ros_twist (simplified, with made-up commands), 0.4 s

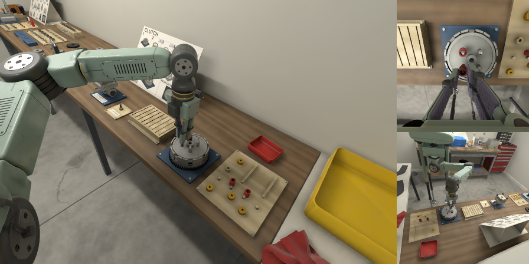R 670 130 112, 0 0 -100, 14 -99 0, 17. Base. Camera 378 -246 547, 52 54 -66, 76 -64 8

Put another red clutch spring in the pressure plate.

twist: {linear: {x: 0.000, y: -0.001, z: -0.025}, angular: {x: 0.00, y: 0.00, z: 0.00}}
gripper: {position: 0.012}
cmd_vel: {linear: {x: 0.000, y: 0.000}, angular: {z: 0.000}}
